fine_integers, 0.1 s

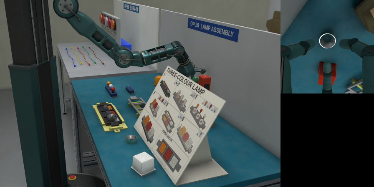R 581 277 73, 0 0 -100, -64 -77 0, 56, tips 0 -36 153, 31 18 153, -31 18 153. Base. Camera 762 -1213 608, -26 90 -35, 96 28 1
58149,27678,7304,29512,-10736,-23,5563,0,-3626,15272,3134,1810,15277,-3108,1794,15272,0,0,0

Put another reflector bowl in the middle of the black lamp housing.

58176,27643,6559,29507,-10731,-32,5577,0,-3688,15242,3108,1836,15283,-3107,1778,15278,1,0,0
